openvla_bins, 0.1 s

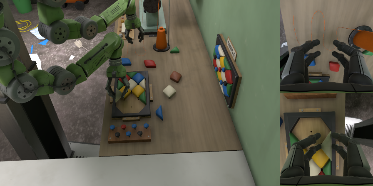R -104 7 1266, 6 94 34, -100 5 3, 27, tips 18 -22 146, 18 21 147, -18 22 147, -18 -22 147. L -27 -327 1590, 13 68 72, 98 -21 2, 34, tips 18 25 146, 18 -25 147, -18 -25 147, -18 25 146. Base. Camera 1704, -6 -73 -68

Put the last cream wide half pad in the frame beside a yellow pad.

128 129 129 129 128 129 55 128 128 128 128 128 128 128 128 128 128 128 128 128 128 128 128 128 128 68 128 128 128 128 128 128 128 128 128 128 128 128 128 128 128
